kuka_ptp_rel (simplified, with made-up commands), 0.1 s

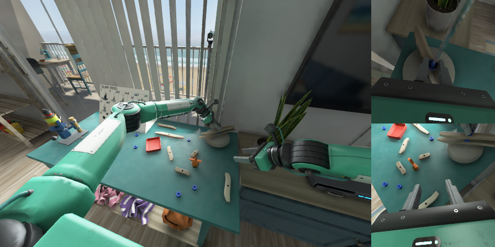R joints 116 51 -123 130 -114 28 36, 540 -96 185, 40 61 -69, 84 -54 0, 52. L joints 87 19 -99 58 -47 51 -63, 795 7 111, 8 -71 -70, -99 -12 0, 20. Torso joints 552. Base. Head 17 36. Camera 166 25 598, 76 24 -61, 29 -96 -1

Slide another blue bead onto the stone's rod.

R: GRIP(52.9)
L: PTP_REL {A1 0.02, A2 0.04, A3 -0.01, A4 0.09, A5 -0.02, A6 -0.04, A7 0.04}
L: GRIP(51.7)
